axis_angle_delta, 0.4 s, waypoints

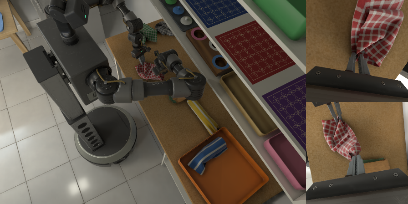R 471 -135 967, 26 31 -91, 96 -5 26, 2. L 454 53 856, 6 -30 -95, -98 -19 0, 11. Base. Camera -63 -752 2175, 27 35 -90, 82 -57 2

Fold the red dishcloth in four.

right position: 0.1 0.0 0.0; gripper: 0.0
left position: 0.0 0.0 -0.2; rotation: 0.92 -0.06 0.39 0.1; gripper: 1.9
base: 0.0 0.0 0.0
